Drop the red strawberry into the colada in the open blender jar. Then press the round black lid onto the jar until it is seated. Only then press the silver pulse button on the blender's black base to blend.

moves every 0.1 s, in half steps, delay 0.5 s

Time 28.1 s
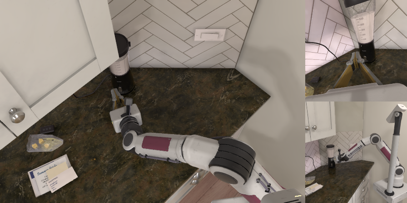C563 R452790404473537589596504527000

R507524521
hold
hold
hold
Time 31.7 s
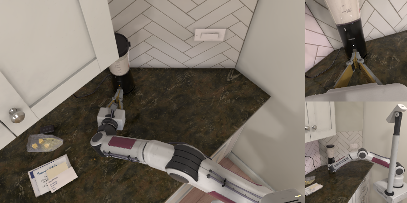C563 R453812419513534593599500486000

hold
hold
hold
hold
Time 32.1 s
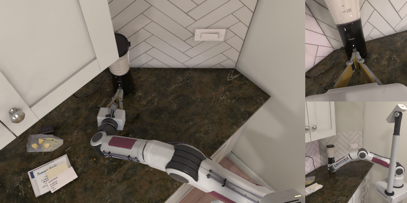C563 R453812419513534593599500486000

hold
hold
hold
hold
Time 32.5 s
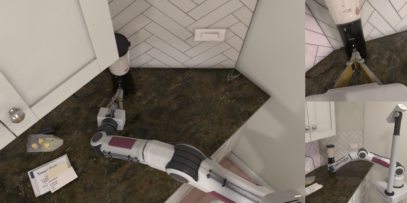C563 R453812419513534593599500486000

hold
hold
hold
hold
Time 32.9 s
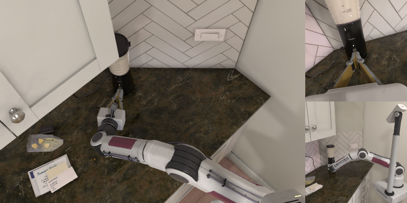C563 R453812419513534593599500486000

hold
hold
hold
hold
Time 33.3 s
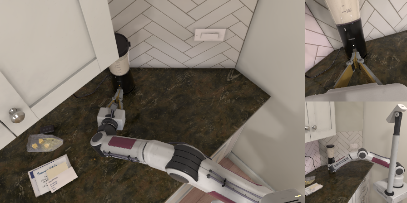C563 R453812419513534593599500486000

hold
hold
hold
hold
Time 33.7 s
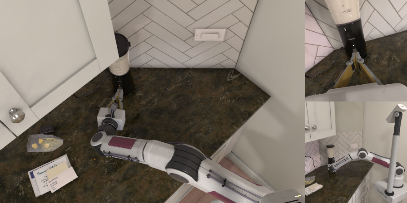C563 R453812419513534593599500486000

hold
hold
hold
hold
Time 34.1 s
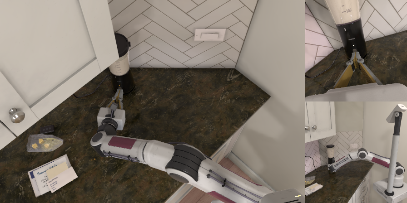C563 R453812419513534593599500486000

hold
hold
hold
hold
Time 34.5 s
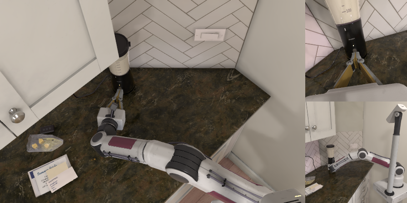C563 R453812419513534593599500486000

hold
hold
hold
hold
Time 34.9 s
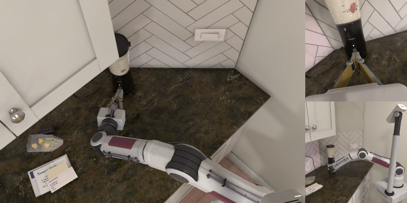C563 R453812419513534593599500486000

hold
hold
R503500501
R501498491
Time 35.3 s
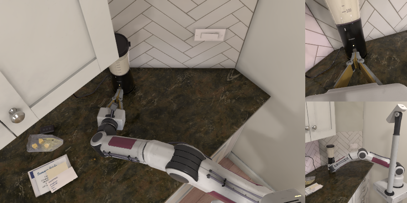C563 R453812419513534593599500486000

R499498477500502500540
R496492450500502500540
R492486425500500500540
R490476411500500500540
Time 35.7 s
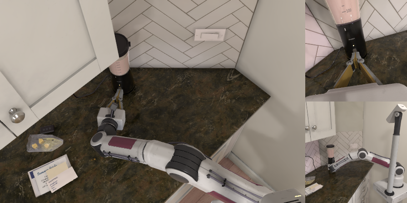C563 R453812419513534593599500486000

R491470408500500500540
R493470423499500498540
R495474443500502500540
R497486467500502500540
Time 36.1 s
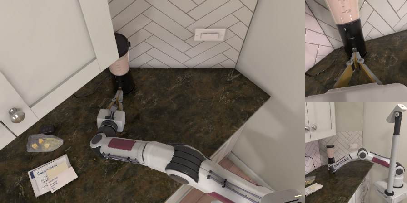C563 R453811414514534593599500485000

R497492484500502500540
R499496494500500500540
R499498498500500500527
hold
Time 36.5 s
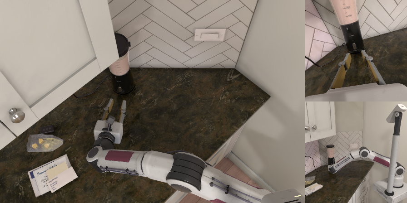C563 R451807401513534593599500486040

hold
hold
hold
hold
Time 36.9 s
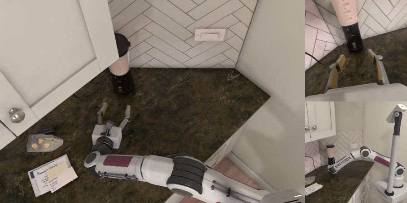C563 R451805398514534593599500485083

hold
hold
hold
hold
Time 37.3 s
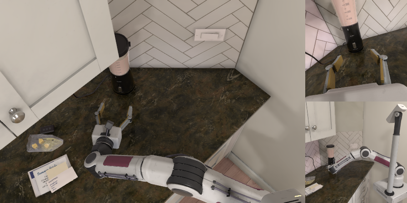C563 R451805398514534593599500485100

hold
hold
hold
hold
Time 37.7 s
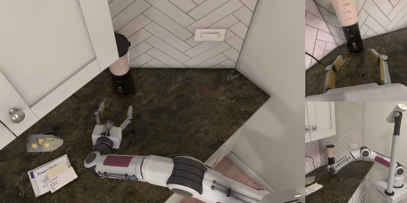C563 R451805398514534593599500485100

hold
hold
hold
hold
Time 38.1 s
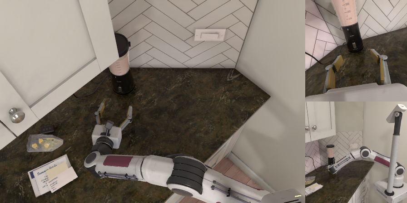C563 R451805398514534593599500485100

hold
hold
hold
hold
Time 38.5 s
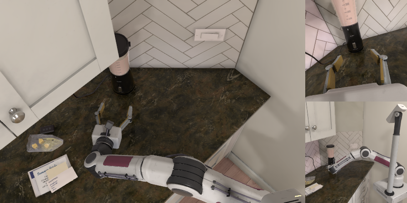C563 R451805398514534593599500485100

done
